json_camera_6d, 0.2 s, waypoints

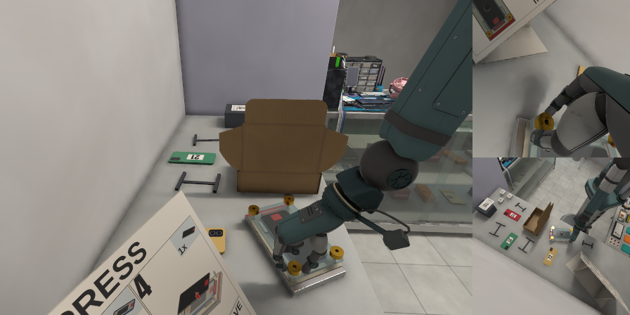R 105 196 475, -1 87 49, -100 -3 4, 14, tips 17 26 124, 15 66 125, 7 44 70. Base. Camera 452, 1 -87 -49
{"arm": {"position": [0.105, 0.196, 0.475], "rotation": [-0.053, 0.485, -0.873, -0.999, -0.034, 0.041], "gripper": 0.014, "thumb": [0.017, 0.026, 0.124], "index": [0.015, 0.066, 0.125], "middle": [0.007, 0.044, 0.070]}, "base": [0.000, 0.000, 0.000]}

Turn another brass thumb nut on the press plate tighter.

{"arm": {"position": [0.105, 0.196, 0.475], "rotation": [-0.053, 0.484, -0.873, -0.999, -0.034, 0.042], "gripper": 0.015, "thumb": [0.007, 0.026, 0.124], "index": [0.024, 0.066, 0.125], "middle": [0.007, 0.044, 0.069]}, "base": [0.000, 0.000, 0.000]}
